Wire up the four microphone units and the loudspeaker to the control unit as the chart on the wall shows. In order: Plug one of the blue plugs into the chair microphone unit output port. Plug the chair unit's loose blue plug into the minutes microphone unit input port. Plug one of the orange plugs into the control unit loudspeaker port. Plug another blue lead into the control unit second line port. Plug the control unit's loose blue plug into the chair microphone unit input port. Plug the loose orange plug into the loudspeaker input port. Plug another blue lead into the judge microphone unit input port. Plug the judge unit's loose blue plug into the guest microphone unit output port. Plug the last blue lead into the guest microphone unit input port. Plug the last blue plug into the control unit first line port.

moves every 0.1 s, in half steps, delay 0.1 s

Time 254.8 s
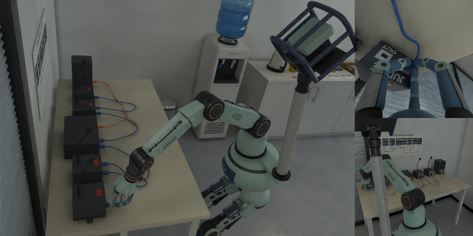C532 R469752468464593489539505408011t500484645i509506643m489509644e553650518

Rt500522488i477486483m522484483
Rt500526485i474484478m525482479
Ri476484479
hold
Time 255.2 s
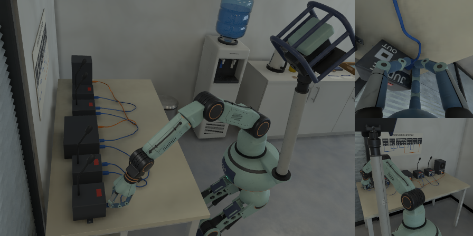C532 R468753468461592489538505408008t500484645i506507642m495510642e553650518

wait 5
R495502497
hold
R491502496
R488502495
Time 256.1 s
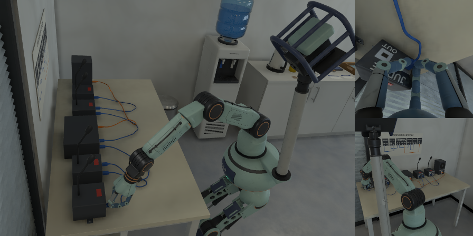C532 R468753468462592489538505408008t500485645i506507643m495510642e553650518

R484502494i477483479m517480483
R479502492
R476502490m516481482
R474502491
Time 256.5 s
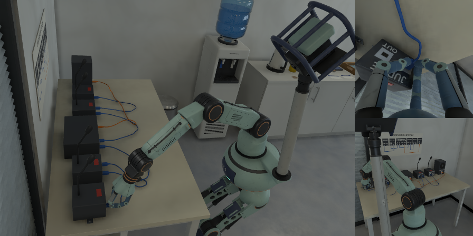C532 R467753468462592490538505408007t500485645i506507642m500510641e552652518

R472504491
hold
hold
R486504494t500519490i481487486m513488488
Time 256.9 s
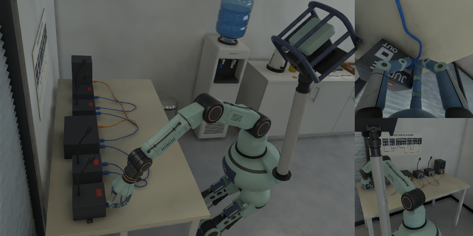C532 R467753468463592490538505408008t500485645i507507642m501510640e552652518

R495502497500500500500t500507497i493495496m504495496
R498502499t500499500i501500500m499500500
R499504498t500497500i503501500m497501500
R499504498t500495500i505502500m496502500
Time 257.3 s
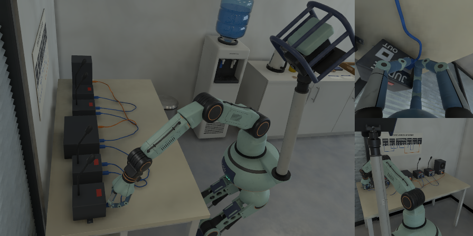C532 R467752468463593490537505407009t500484645i507507643m500511641e552651518

R502504499t500491501i512505503m484505504
R504500501t500490501i515506504m480503505
R507494502t500495501i511504504m484501505
R509484504i505502502m491499503
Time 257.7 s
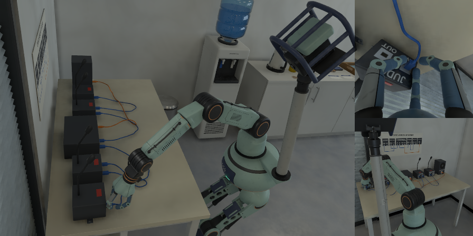C532 R468753468463592490538505408027t500475646i517511645m487514643e552651518

R514476504
R521468506
R525464507
R537462512m499500500
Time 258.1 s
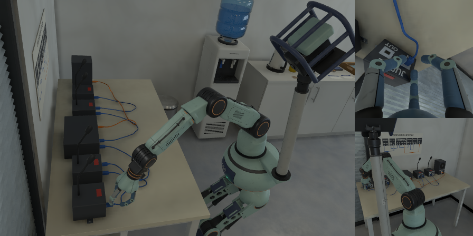C532 R471747469463592490538505408036t500474646i522513647m478513646e555645519

R551468516
R558470519
R558470519
R557472517
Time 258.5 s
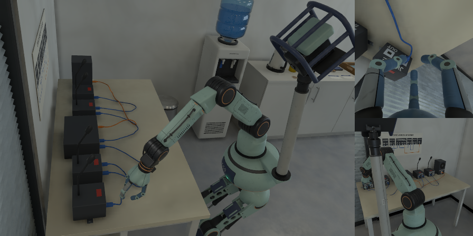C532 R483739472462592489538505408036t500474646i522513647m478513646e562634523

R557470517
R557470517
R553474516
R532484511
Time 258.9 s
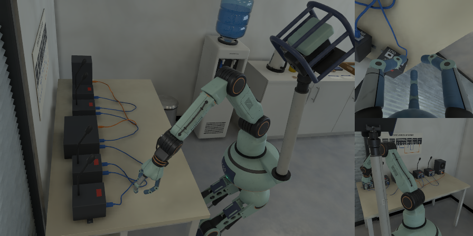C532 R494734475462592489538505408036t500474646i522513647m478513646e570623528

hold
hold
hold
hold
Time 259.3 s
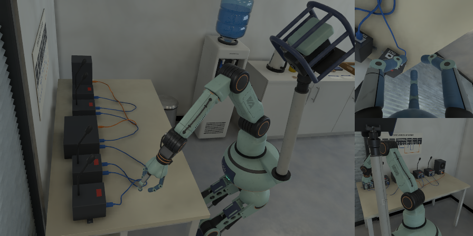C532 R498732477463592490538505408036t500474646i522513647m478513646e573620529

hold
hold
hold
hold
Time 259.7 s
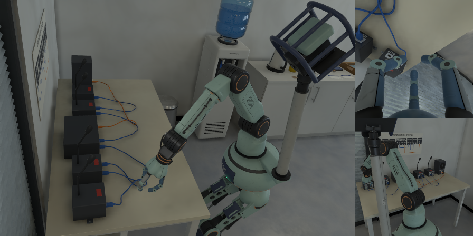C532 R498732477463592490538505408036t500474646i522513647m478513646e573620529

hold
hold
hold
hold
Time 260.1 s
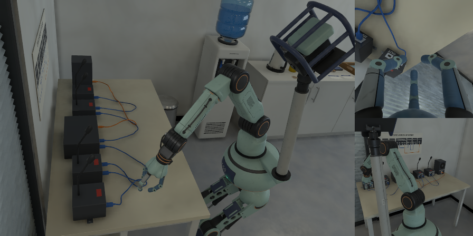C532 R498732477463592490538505408036t500474646i522513647m478513646e573620529

done
